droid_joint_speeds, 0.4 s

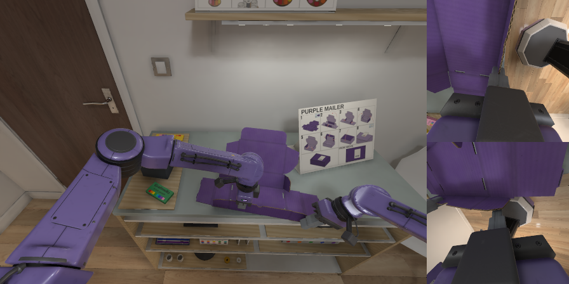R joints 95 65 65 104 -45 -65 39, 474 -218 862, -4 50 -86, 6 -86 -50, 0. L joints 99 14 67 88 -56 -83 8, 488 2 871, 1 0 -100, -100 -6 -1, 3. Torso joints 741. Base. Head 14 41. Camera 131 21 1466, 74 19 -65, 24 -97 0

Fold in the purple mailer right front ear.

[-0.03, -0.26, 0.02, -0.39, 0.17, -0.09, -0.11, 1.00, 0.00, 0.00, 0.00, -0.01, 0.00, 0.00, 0.00, 1.00, 0.000, 0.000, 0.000, 0.000, 0.00, 0.00]
